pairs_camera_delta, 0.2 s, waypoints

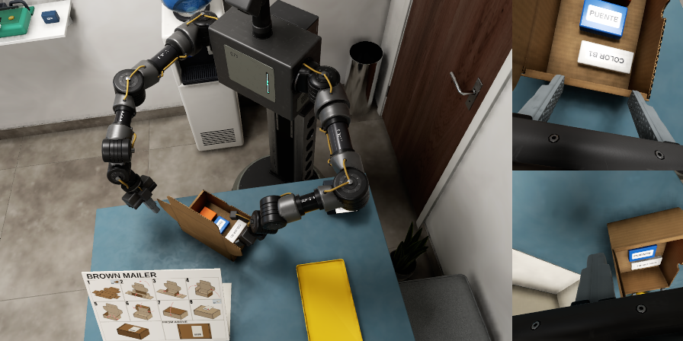R -355 136 1530, 41 67 62, 55 -73 42, 0. L -36 219 1523, -30 29 91, 55 -73 41, 80. Base. Camera 1489, -7 -53 -84

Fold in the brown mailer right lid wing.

R: position x=+18 y=+0 z=+4 rotation rx=+0.2 ry=+0.1 rz=+0.0 | L: position x=+2 y=+10 z=+14 rotation rx=-0.5 ry=+0.8 rz=-0.3 | base forward=+0 left=+0 turn_left=-0.1
